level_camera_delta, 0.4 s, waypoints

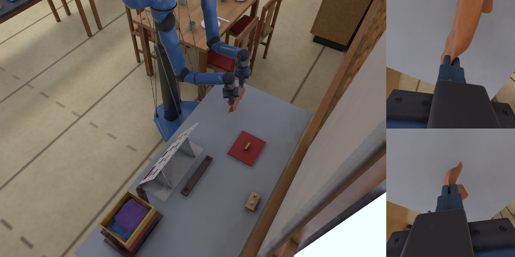R 248 1359 1171, 20 98 6, -98 20 4, 2. L 323 1360 1321, 6 98 -19, -92 12 37, 3. Base. Camera 1531, 0 82 58, 100 0 0

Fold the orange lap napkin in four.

R511468505503520494498 L518469505495505494497 B500500500
